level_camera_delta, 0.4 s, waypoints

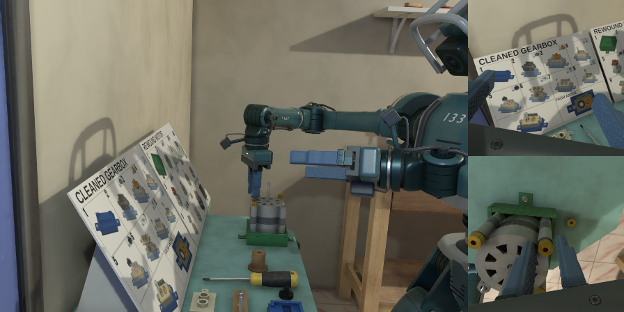R 69 330 1160, 0 100 0, -30 0 95, 24. L 128 155 716, -93 7 37, 37 38 85, 110. Base. Camera 453, 1 20 98, 100 -4 0

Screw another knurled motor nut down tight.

R500499500499391500500 L500500500
